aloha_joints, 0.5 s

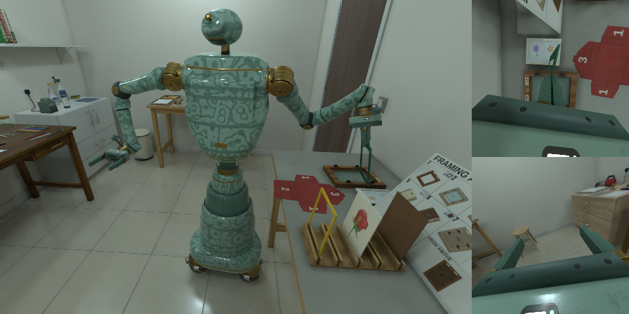R joints -26 79 -49 94 66 93 139, 283 -541 70, 99 -14 -7, -14 -99 -1, 110. L joints -33 26 88 120 114 -137 6, 105 625 217, 34 18 -92, -3 -98 -20, 2. Torso joints 368. Base. Camera 1053 225 573, -88 -15 -45, -18 98 2
[-0.583, 0.453, 1.541, 2.103, 1.992, -2.388, 0.102, 0.01, -0.447, 1.376, -0.861, 1.635, 1.155, 1.620, 2.430, 1.00, 0.368, 0.000, 0.000, 0.000]

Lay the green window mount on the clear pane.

[-0.555, 0.355, 1.776, 1.970, 1.967, -2.422, -0.298, 0.00, -0.448, 1.378, -0.861, 1.637, 1.156, 1.620, 2.429, 1.00, 0.368, 0.000, 0.000, 0.000]
